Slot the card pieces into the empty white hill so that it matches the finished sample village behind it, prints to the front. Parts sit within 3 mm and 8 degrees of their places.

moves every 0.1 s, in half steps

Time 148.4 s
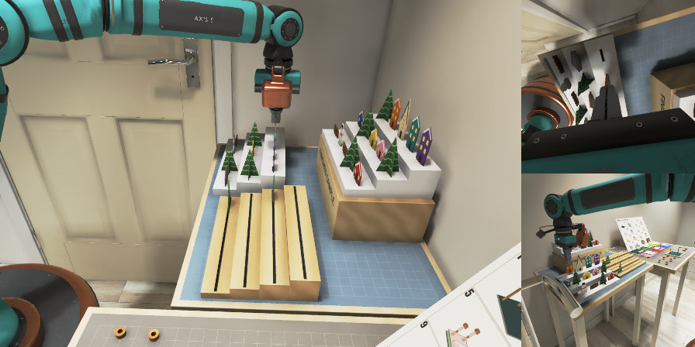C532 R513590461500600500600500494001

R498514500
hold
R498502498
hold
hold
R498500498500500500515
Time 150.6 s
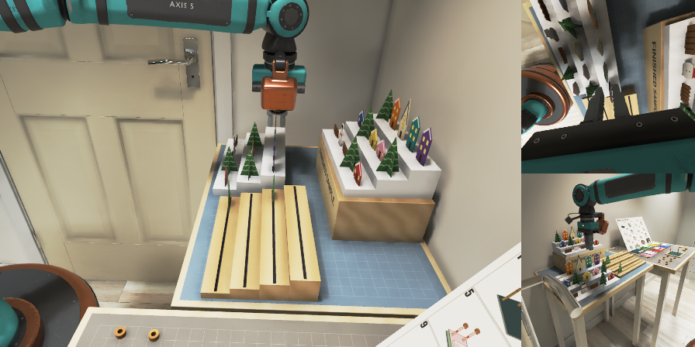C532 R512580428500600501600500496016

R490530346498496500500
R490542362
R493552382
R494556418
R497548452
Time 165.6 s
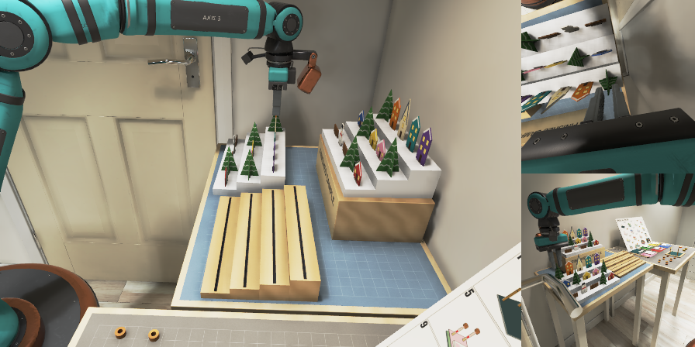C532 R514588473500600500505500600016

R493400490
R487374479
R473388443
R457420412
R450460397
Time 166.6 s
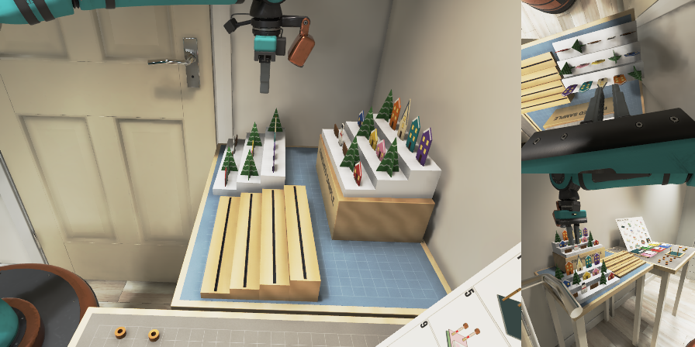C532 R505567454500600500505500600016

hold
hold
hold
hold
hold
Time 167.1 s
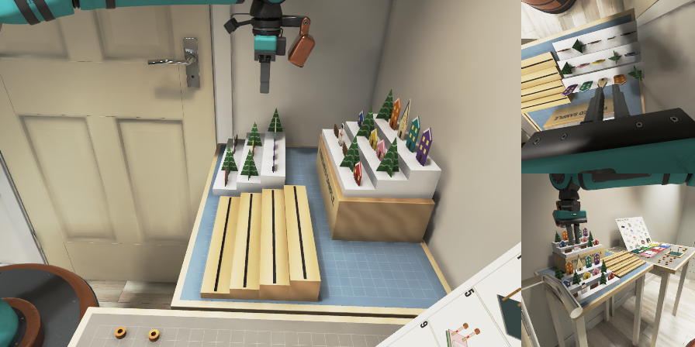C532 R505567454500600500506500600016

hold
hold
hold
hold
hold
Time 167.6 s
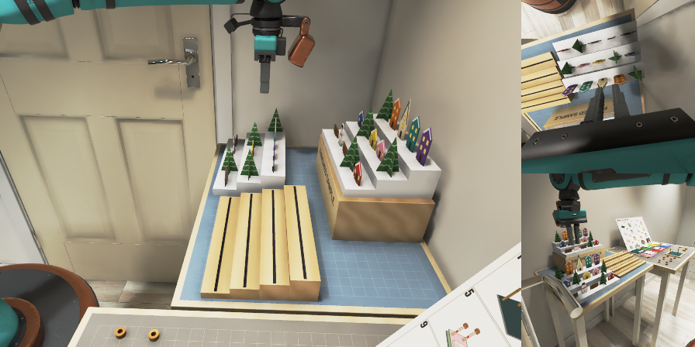C532 R505567454500600500506500600016

done
